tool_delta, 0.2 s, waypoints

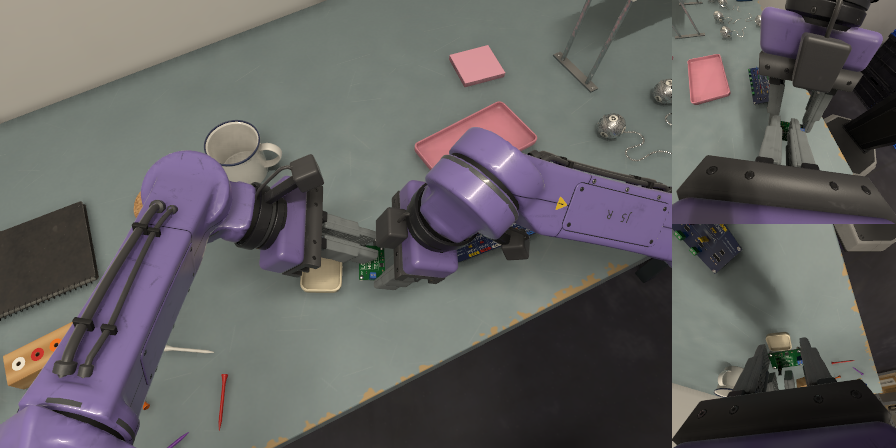R 20 532 233, -36 93 8, -2 8 -100, 44. L -9 508 243, 77 63 4, -2 8 -100, 13. Camera 1448, -7 88 47, 100 8 0

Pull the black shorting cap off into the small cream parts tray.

R500500500500500500490 L500500500500500500487
